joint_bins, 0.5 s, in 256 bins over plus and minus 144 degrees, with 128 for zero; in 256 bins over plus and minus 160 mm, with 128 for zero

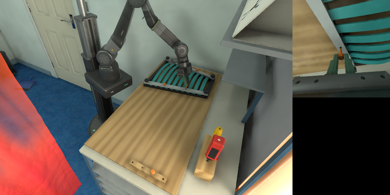R joints -36 38 90 -16 34 37, 570 252 93, 34 6 -94, -18 98 0, 15. Torso joints 484. Base. Camera 1010 -538 745, -53 52 -67, 69 72 1

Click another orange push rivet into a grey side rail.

128 129 129 127 126 129 0 128 128 128 128
